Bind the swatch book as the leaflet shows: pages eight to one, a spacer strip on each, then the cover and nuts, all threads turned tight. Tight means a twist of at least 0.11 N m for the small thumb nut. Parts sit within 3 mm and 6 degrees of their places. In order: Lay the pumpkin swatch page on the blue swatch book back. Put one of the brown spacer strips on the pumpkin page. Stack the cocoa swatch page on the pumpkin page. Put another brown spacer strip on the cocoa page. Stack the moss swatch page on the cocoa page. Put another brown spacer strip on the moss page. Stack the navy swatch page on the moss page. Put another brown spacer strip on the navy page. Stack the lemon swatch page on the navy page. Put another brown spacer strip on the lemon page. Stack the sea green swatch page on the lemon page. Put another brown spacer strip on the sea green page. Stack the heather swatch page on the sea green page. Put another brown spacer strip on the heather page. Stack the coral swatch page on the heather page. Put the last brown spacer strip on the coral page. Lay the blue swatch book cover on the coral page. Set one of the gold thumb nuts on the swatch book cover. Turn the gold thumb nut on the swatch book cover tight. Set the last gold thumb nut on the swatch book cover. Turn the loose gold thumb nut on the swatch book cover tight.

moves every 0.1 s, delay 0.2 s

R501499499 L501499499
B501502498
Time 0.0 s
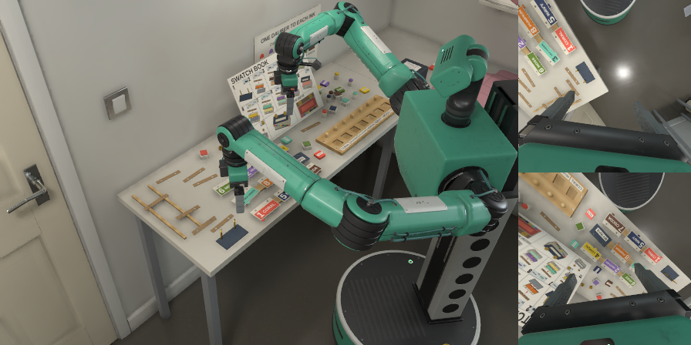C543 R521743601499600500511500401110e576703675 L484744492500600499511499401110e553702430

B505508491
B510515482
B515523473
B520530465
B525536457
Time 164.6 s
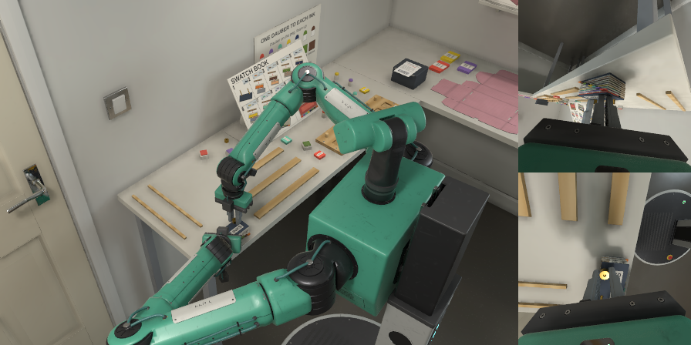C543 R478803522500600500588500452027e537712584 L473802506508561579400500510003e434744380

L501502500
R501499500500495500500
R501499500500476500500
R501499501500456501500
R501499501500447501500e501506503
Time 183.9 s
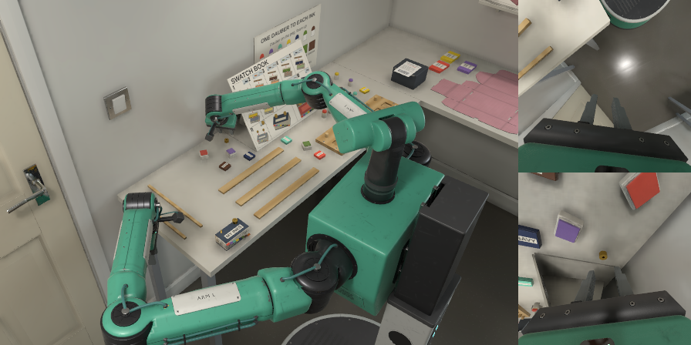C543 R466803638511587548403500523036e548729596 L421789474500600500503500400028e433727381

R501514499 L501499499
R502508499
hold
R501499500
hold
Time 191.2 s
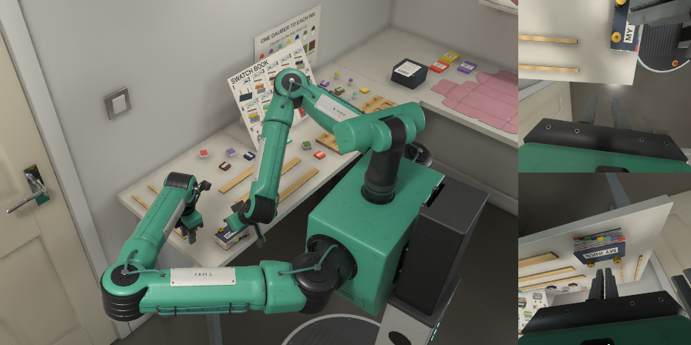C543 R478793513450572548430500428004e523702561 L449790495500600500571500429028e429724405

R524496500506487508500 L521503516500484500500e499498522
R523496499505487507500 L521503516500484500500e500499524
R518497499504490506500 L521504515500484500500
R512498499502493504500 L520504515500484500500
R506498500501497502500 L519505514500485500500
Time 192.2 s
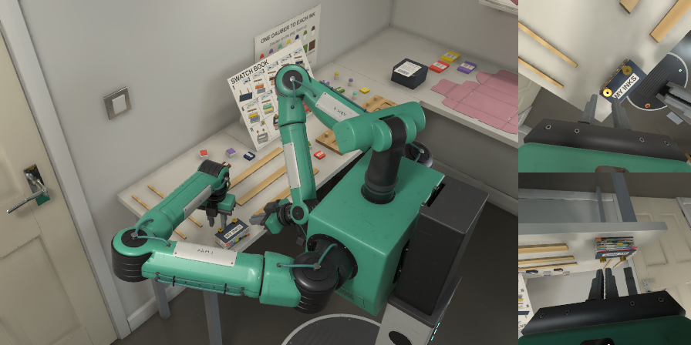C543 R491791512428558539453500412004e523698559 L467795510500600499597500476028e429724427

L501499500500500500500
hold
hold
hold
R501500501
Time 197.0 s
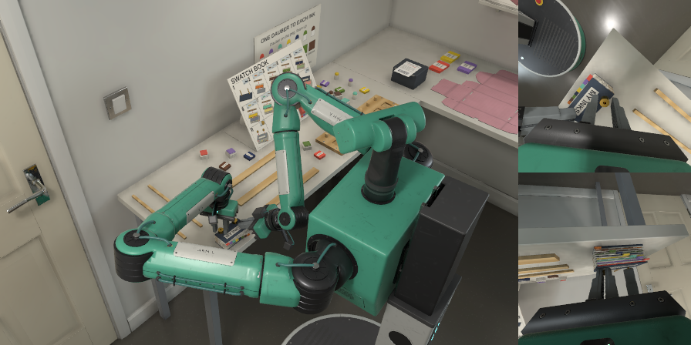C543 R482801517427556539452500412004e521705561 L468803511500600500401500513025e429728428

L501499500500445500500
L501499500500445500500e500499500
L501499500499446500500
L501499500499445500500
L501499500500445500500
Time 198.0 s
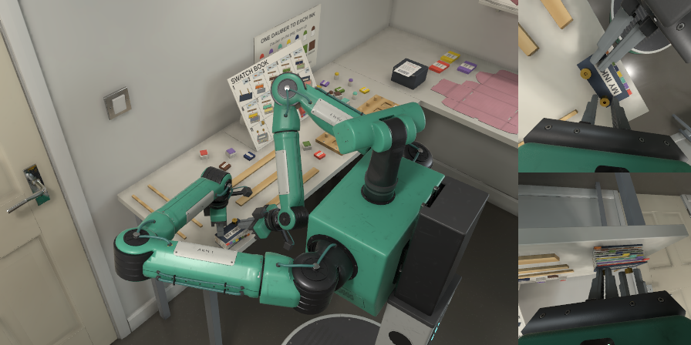C543 R482801517427556539452500412004e521705561 L468803511500600500536500407025e429728428

L501500500499445500500
L501499500500445501500
L501499500500445501500
L501499500500445500500
L501499500500445500500e500498501
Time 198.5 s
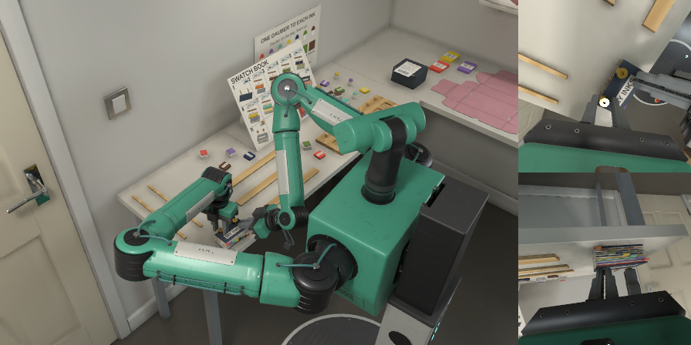C543 R482801517427556539452500412004e521705561 L468802511500600500599500484025e429728428

L501499500500445500500
L501499500500446500500
L501500500499446500500
L501499500499445500500e500500501
L501499500500445500500
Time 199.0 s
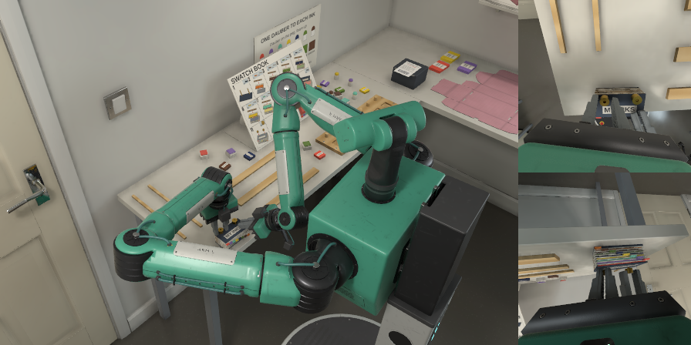C543 R482801517427556539452500412004e521705561 L468802511500600500564500577025e429728428

L501499500500446500500
L501499500500445500500e501498502
L501499500499445500500
L501499500499445500500
L501499501500449500500
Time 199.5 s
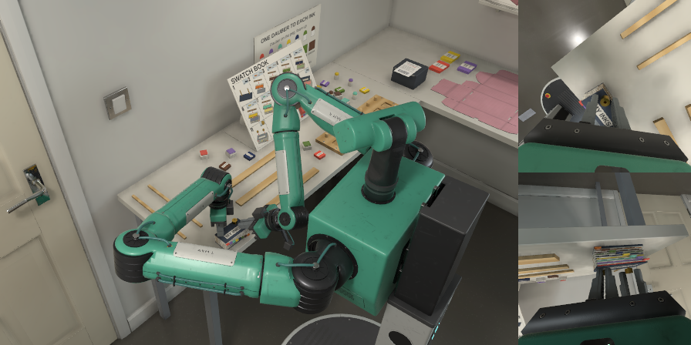C543 R482801517427556539452500412004e521705561 L468802511500600500475500597025e429727428

L501499500500468500500
hold
hold
hold
L501500500500500501486
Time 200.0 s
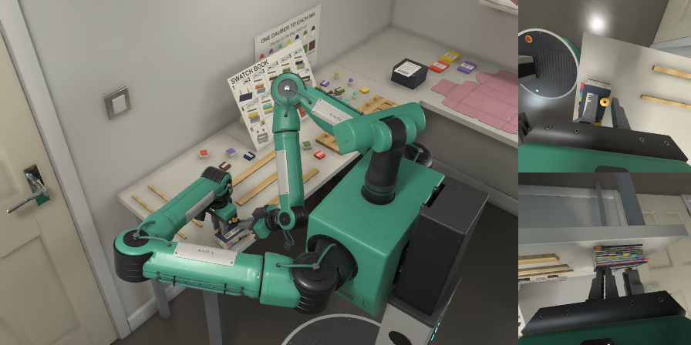C543 R482801517427556539452500412004e521705561 L468802511500600500425500566025e429728428

hold
hold
hold
L501499500500512500492
L501500500500535500500e500500501
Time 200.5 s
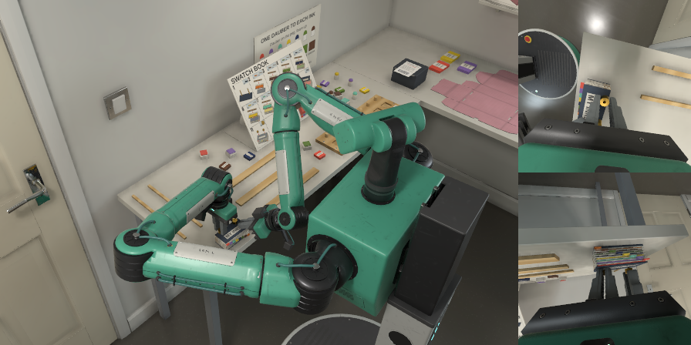C543 R482801517427556539452500412004e521705561 L468802511499600500427499568017e429727428

L501500500500550500500
L501500500500554500500
L501500500500554500500e500500501
L501501500500555500500
L501501500500555500500
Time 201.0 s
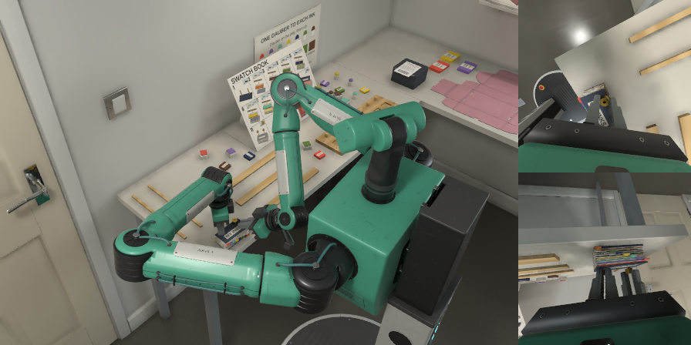C543 R482801517427556539452500412004e521705561 L468802511500600500501500600017e429727428

L501501500500555500500
L501501500500555500500e500499500
L501501500500555500500
L501501500500555500500
L501501500500555500500
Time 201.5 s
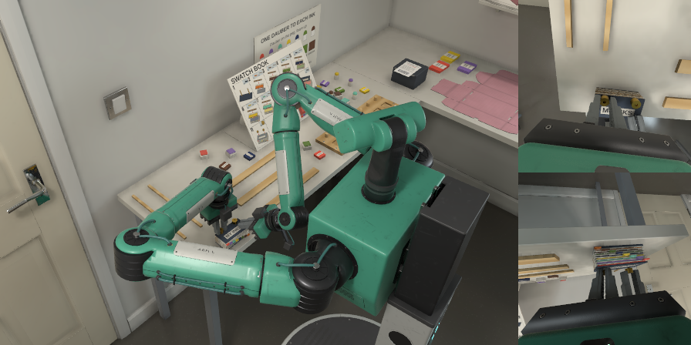C543 R483801517427556539452500412004e521705561 L468802511499600500592501540017e429727429

L501501500500555500500e500499501
L501501500500555500500
L501501500500555500500
L501501500500555499500
L501501500500554499500e500500500
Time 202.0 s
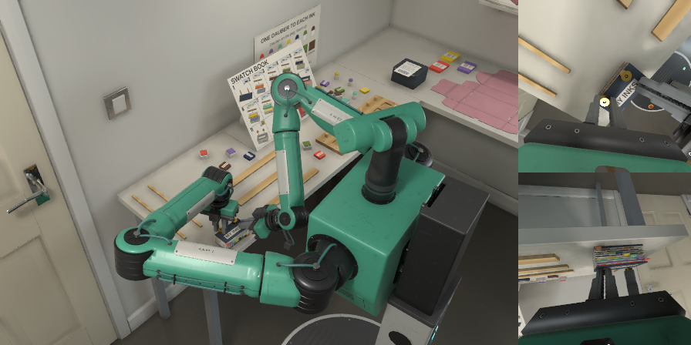C543 R482801517427556539452500412004e521705561 L468802511499600500586500449017e429727429

L501501500500555500500
L501501500500555500500
L501501500500555500500
L501501500501554500500e500500500
L501501500500555500500
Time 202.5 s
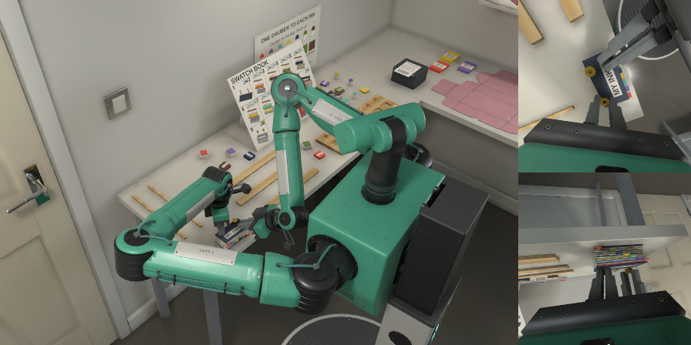C543 R482801517427556539452500412004e521705561 L468802511499600500499500400017e429728428

L501501500500555500500
L501501500500555500500
L501501500500554500500e500501501
L501501500500554500500
L501501500500555500500
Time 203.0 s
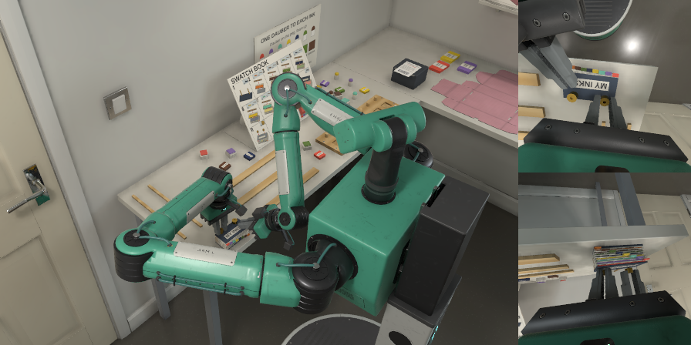C543 R482801517427556539452500412004e521705561 L468802511499600500413499450017e429728428

L501501500500555500500e500500500
L501501500500543500500
L501501500500520500500
hold
hold
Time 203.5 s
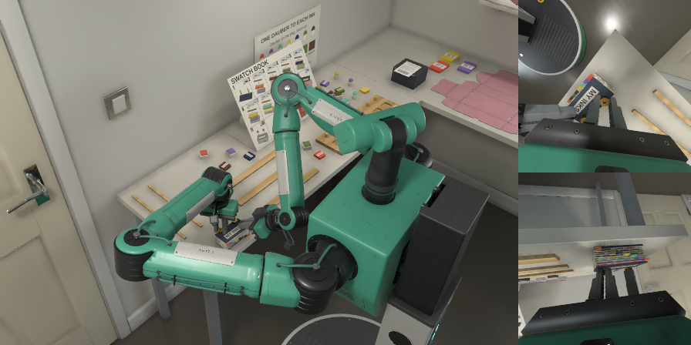C543 R482801517427556539452500412004e521705561 L468802511499600500404500529017e429727428

L501501500500499500510
L501501500500499500508
hold
L501499500500500500500
L501499500500496500500
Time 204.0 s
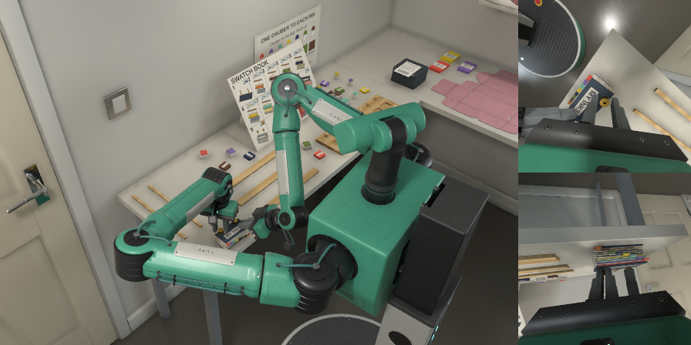C543 R482801517427556539452500412004e521705561 L468803511500600500404500528025e429728428

L501499500500477500500
L501499500500456500500
L501499500500447500500e500498501
L501500500500446500500
L501500501500445500500
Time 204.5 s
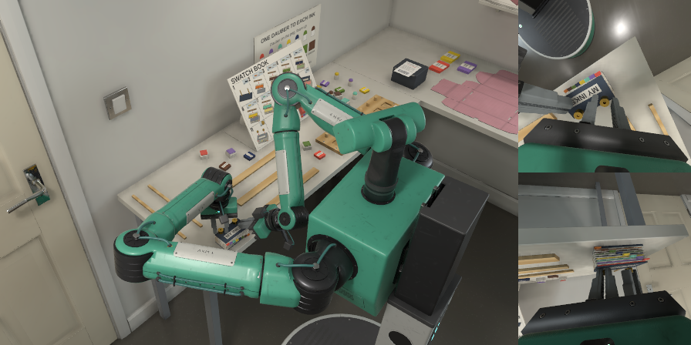C543 R482801517427556539452500412004e521705561 L468803511500600500407500464025e429727428

L501500500500445500500
L501499500499446500500e500500501
L501499500499446500500
L501499501500445500500
L501499500500445500500e500501500
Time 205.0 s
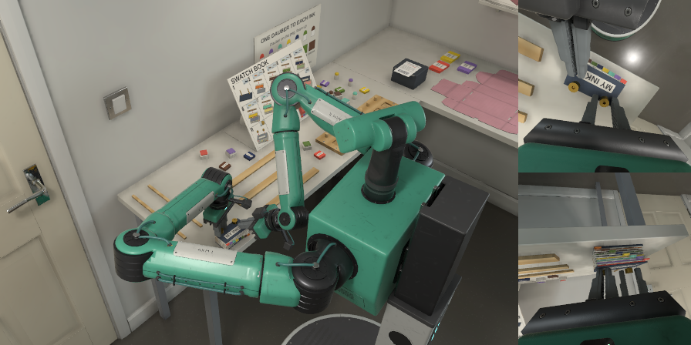C543 R482801517427556539452500412004e521705561 L468803511500600500484499401025e429728429

L501499500500445500500
L501499500500445500500
L501500500500445500500e500499500
L501499500500446501500
L501499500499445501500
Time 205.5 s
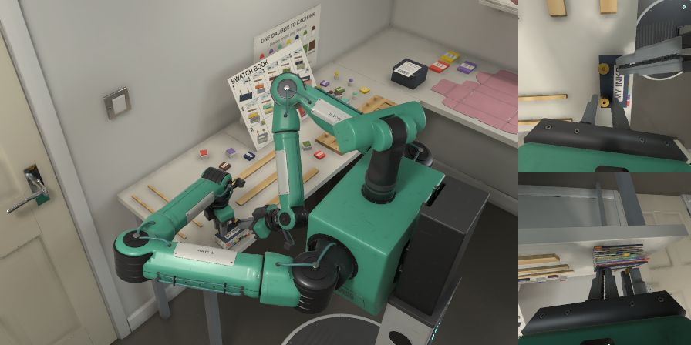C543 R482801517427556539452500412004e521705561 L468803511500600500578500437025e429728428

L501500500500445500500
L501499500500445500500e500500500
L501499500500446500500
L501499501500445500500
L501500500500445500500e500499500
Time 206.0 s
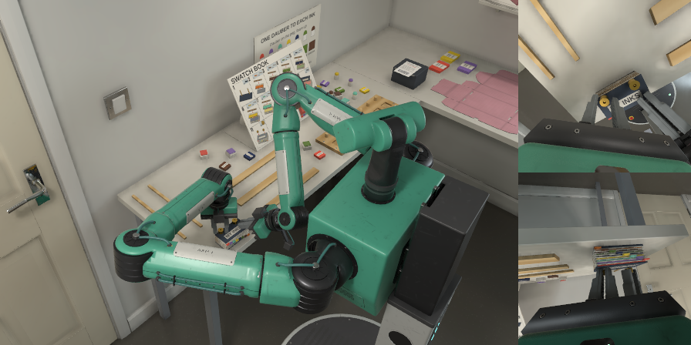C543 R482801517427556539452500412004e521705561 L468803511500600500593500536025e429728428

L500499500499446500500
L501499500499446500500
L501500500500445500500
L501500500500445500500e500499500
L501499500500445500500
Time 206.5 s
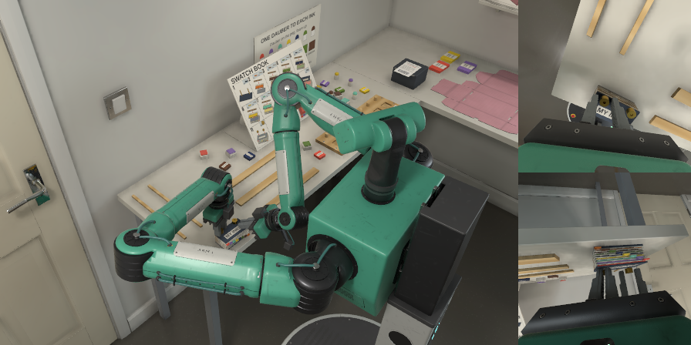C543 R482801517427556539452500412004e521705561 L468803511500600500516500599025e429728428

L501499500499445500500
L501499500499445500500
L501499500499449500500
L501499500500469500500
L501500500500489500500
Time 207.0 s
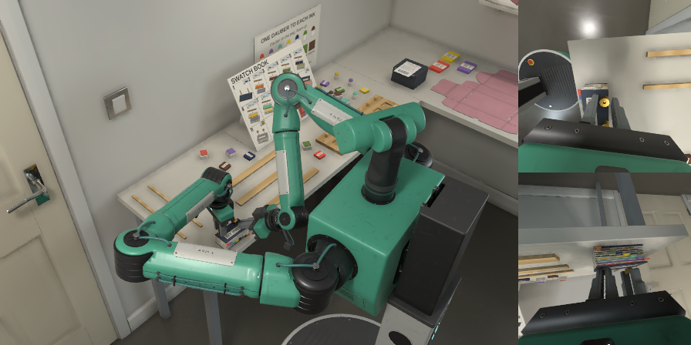C543 R482801517427556539452500412004e521705561 L468803511500600500427500569025e429728428

hold
hold
L501499500500500501486
hold
L501499500500501500500
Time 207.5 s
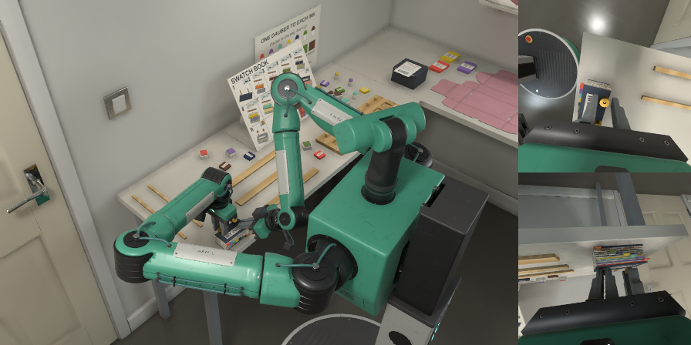C543 R482801517427556539452500412004e521705561 L468803511500600500425500566024e429728428

hold
L501499500500504500500
L501499500500523500494e501497503
L501499500500544500500
L501500500500553500500
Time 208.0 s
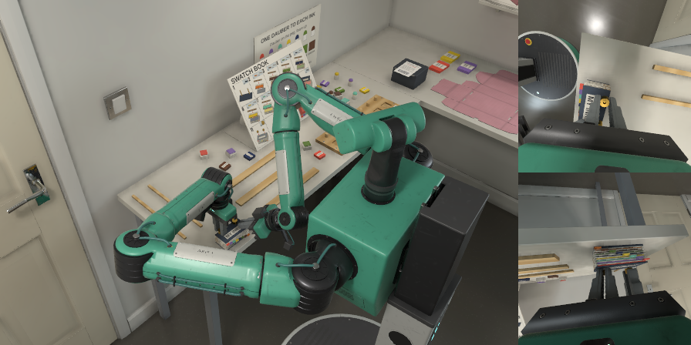C543 R482801517427556539452500412004e521705561 L468803511500600500444500583016e429728428

L501500500500554500500
L501500500500555500500e500500501
L501500500501554500500
L501500500501554500500
L501500500500555500500e500500501
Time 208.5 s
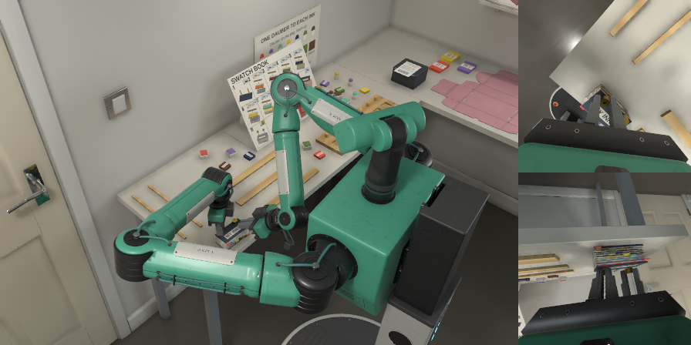C543 R482801517427556539452500412004e521705561 L468803511500600500532500595016e429728428

L501500500500555500500
L501500500500555500500
L501500500500555500500
L501500500500555500500e500498500
L501500500500555500500
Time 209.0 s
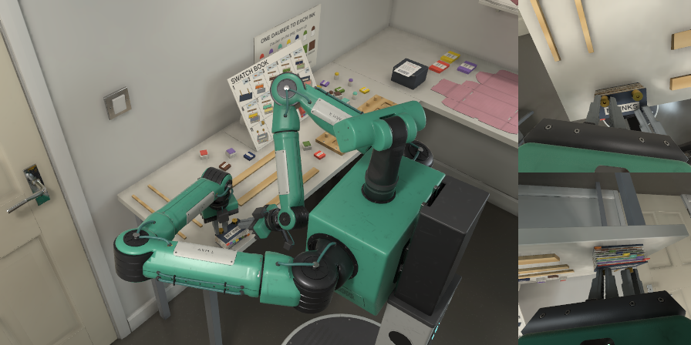C543 R482801517427556539452500412004e521705561 L468803511500600500598500520016e429728428

L501501500500555500500
L501501500500554500500
L501501500500555500500e500500501
L501501500500555500500
L501501500500554500500
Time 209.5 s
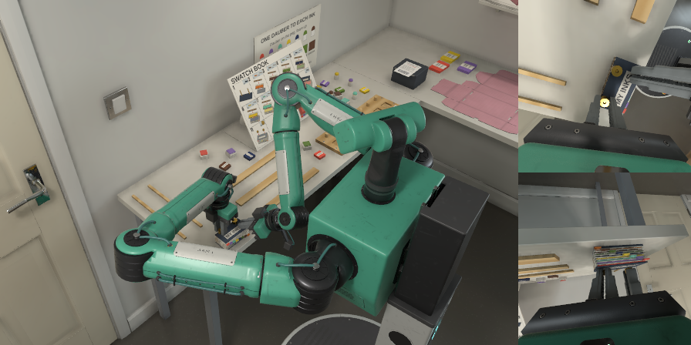C543 R482801517427556539452500412004e521705561 L468803511499600500558500418016e429728429

L501501500500554500500e500502501
L501501500500555500500
L501501500500555499500
L501501500500555499500e500500500
L501501500501555500500
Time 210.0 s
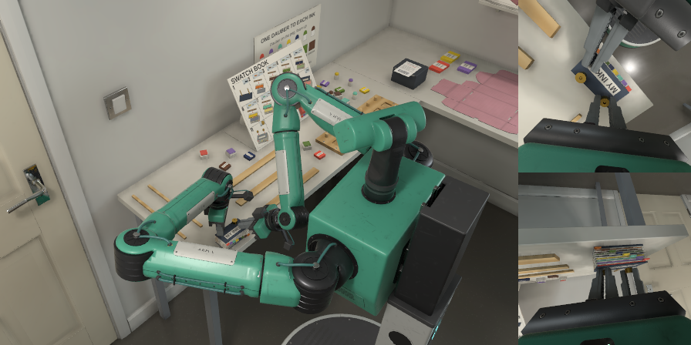C543 R482801517427556539452500412004e521705561 L468803511500600500459500409016e429728428

L501501500501554500500
L501501500500554500500e500499501
L501501500500555500500
L501501500500555500500
L501501500500551500500
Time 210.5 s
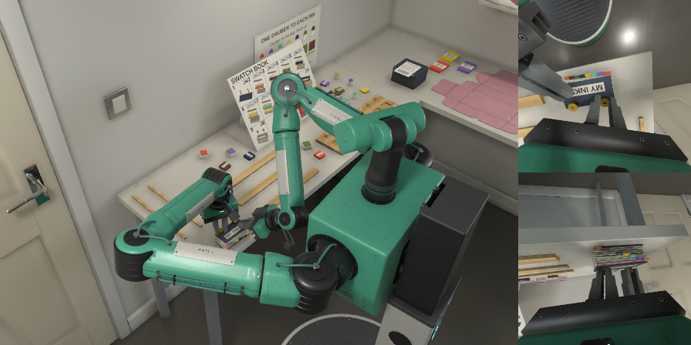C543 R482801517427556539452500412004e521705561 L468803511500600500400500490016e429727428

L501501501500531500500
L501501501500511500500
hold
hold
L501501500500500500510
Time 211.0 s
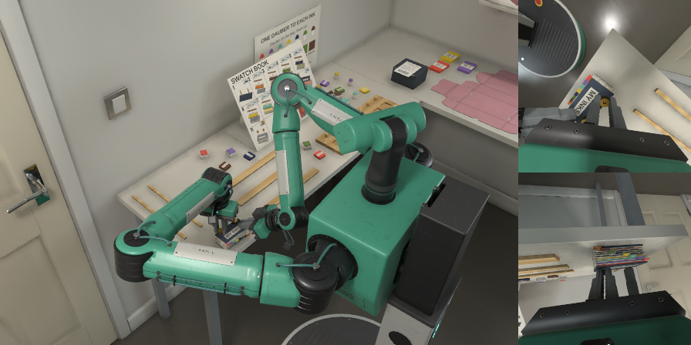C543 R482801517427556539452500412004e521705561 L468803511500600500404500528016e429728428

L501501500500500500509
L501500500500495500500
L501499500500476500500e500497500
L501499500500456500500
L501498501500447501500
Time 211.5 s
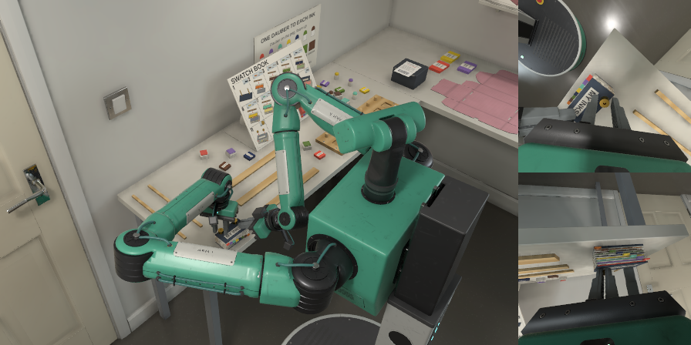C543 R482801517427556539452500412004e521705561 L468804510500600500401500514025e429728428

L501499501500445500500
L501499500500445500500
L501499499500445500500e500500500
L501499500500446500500
L501499500499445500500e500499501
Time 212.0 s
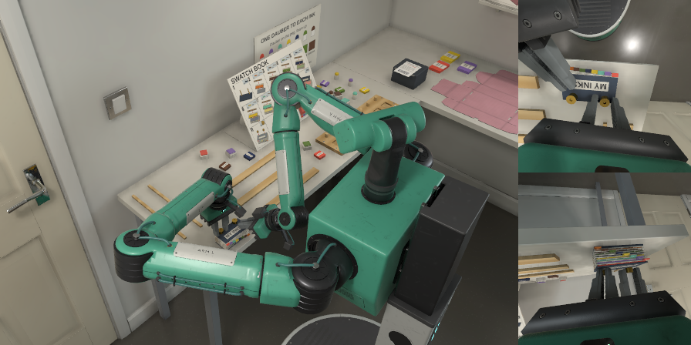C543 R482801517427556539452500412004e521705561 L468803511500600500446500416025e429728428

L501499500499445500500
L501499501500445500500
L501499500500446500500e500500500
L501499500500445500500
L501499500500445500500
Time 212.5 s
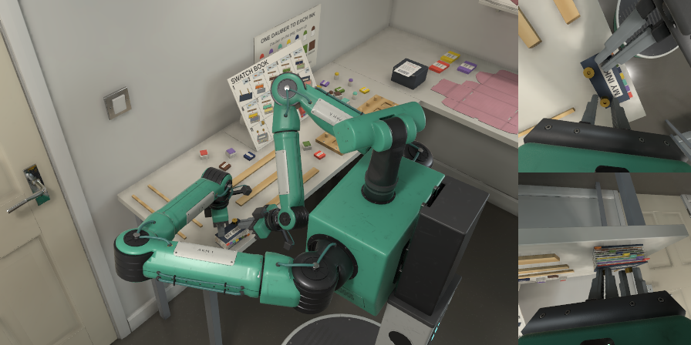C543 R482801517427556539452500412004e521705561 L468803511500600500545500411025e429728428

L501500500500445500500e500499500
L501499500500445500500
L501499500499446500500
L501499500499446500500
L501499500500445501500
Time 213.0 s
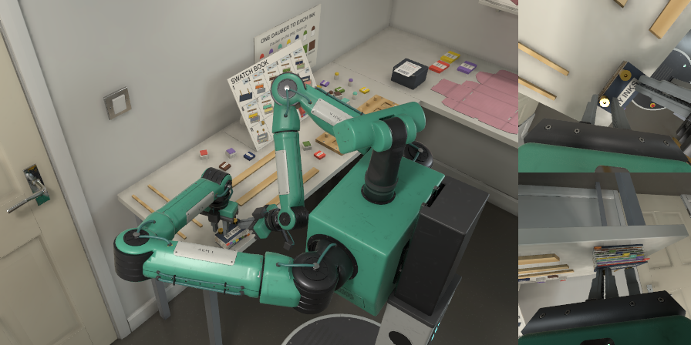C543 R482801517427556539452500412004e521705561 L468803511500600500600500494025e429728428

L501499500500445501500e500500501
L501499500500446500500
L501499500500445500500e500498500
L501500500499445500500
L501499501499446500500
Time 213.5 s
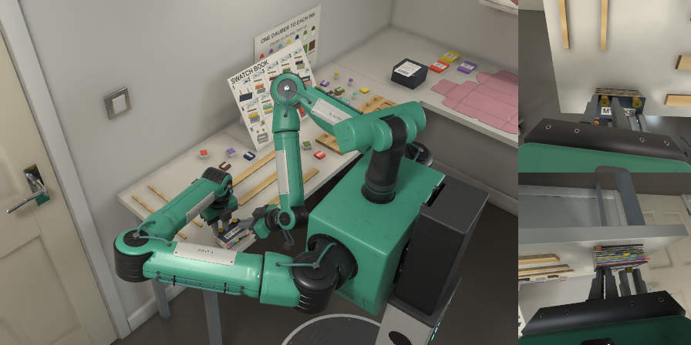C543 R482801517427556539452500412004e521705561 L468803511500600500555500584025e429728428

L501499500500445500500
L501499500500445500500e500499500
L501499500500445500500
L501499500499446500500
L501499500499449500500
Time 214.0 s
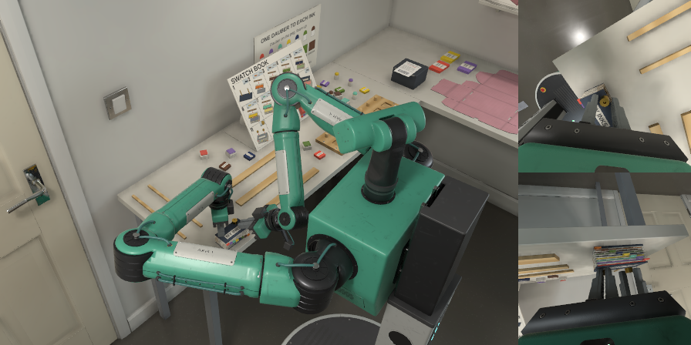C543 R482801517427556539452500412004e521705561 L468803511500600500455500589025e429727428

L501499500500468500500
hold
hold
hold
L501499500500500500486
